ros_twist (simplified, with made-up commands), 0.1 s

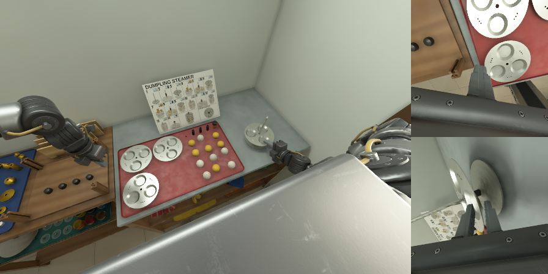R 406 -509 56, 89 0 -47, -47 2 -88, 19. L 521 267 187, 0 0 -100, -50 -87 0, 0. Base. Head -22 54. Camera 118 -27 746, 54 -22 -81, -37 -93 0

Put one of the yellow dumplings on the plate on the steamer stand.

right_twist: {linear: {x: -0.110, y: 0.002, z: 0.082}, angular: {x: 0.00, y: 0.00, z: 0.00}}
right_gripper: {position: 0.019}
left_twist: {linear: {x: 0.000, y: 0.000, z: 0.000}, angular: {x: 0.00, y: 0.00, z: 0.00}}
left_gripper: {position: 0.000}
cmd_vel: {linear: {x: 0.000, y: 0.000}, angular: {z: 0.00}}
head: {pan: 0.00, tilt: 0.00}
